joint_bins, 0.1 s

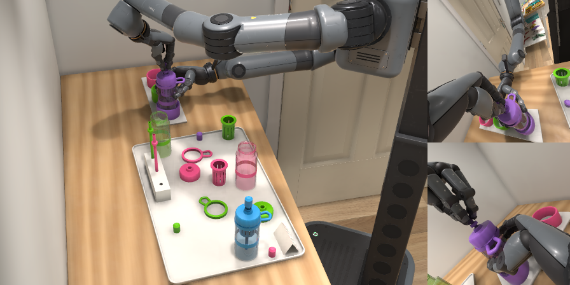R joints 12 -4 -30 77 25 -10 58, 619 110 89, 25 93 -25, 97 -26 0, 51, tips 17 13 124, 27 80 125, 6 80 125, -14 43 57. L joints 75 41 -71 59 127 -82 -84, 619 117 188, -6 -3 -100, 37 93 -5, 0, tips 17 -38 124, 24 -53 126, 6 -52 125, -13 -41 60. Torso joints 772. Camera -85 1511 1183, 28 -72 -64, -93 -37 0

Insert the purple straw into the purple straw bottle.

128 128 128 128 128 128 128 95 128 128 128 128 128 128 128 128 128 128 128 128 127 126 128 126 127 128 127 0 128 128 128 128 128 128 128 128 128 128 128 128 128
